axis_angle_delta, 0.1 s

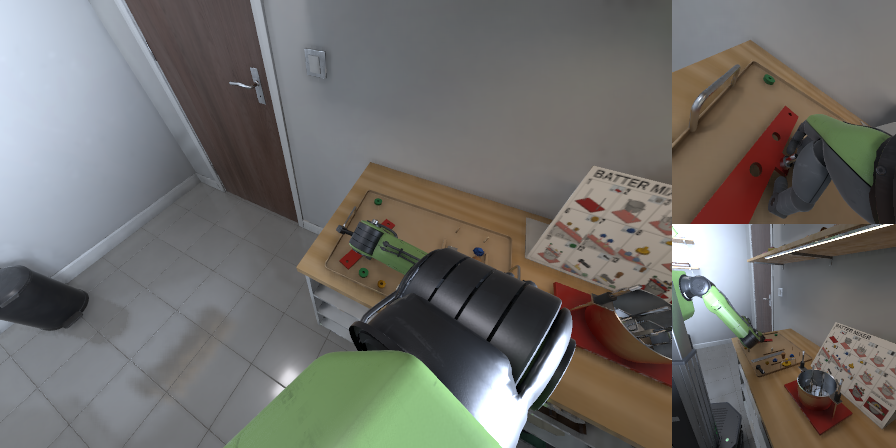R 307 -401 1, -4 -1 -100, 15 -99 0, 23, tips 16 20 107, 17 73 107, 6 44 74, -10 40 66. Base. Head -41 53. Camera 106 -49 642, 46 -40 -80, -65 -76 0

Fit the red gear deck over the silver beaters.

position: 0.0 0.0 1.2; rotation: -0.99 -0.12 -0.02 0.1; gripper: 2.3; thumb: 0.0 -0.1 -0.1; index: 0.0 0.0 0.0; middle: 0.0 0.0 -0.1; ring: 0.0 0.0 -0.1
base: 0.0 0.0 0.0
head: 0.1 0.0
